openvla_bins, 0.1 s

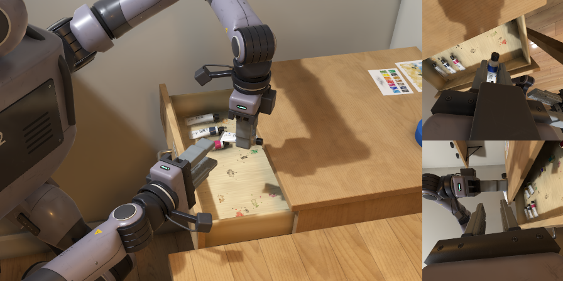R -8 25 1073, 57 -54 62, 11 80 59, 32. L 67 -7 1157, -3 75 66, -34 62 -71, 23. Camera 1552, 2 -76 -65

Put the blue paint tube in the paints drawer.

125 131 124 128 128 128 86 124 136 135 128 117 118 48
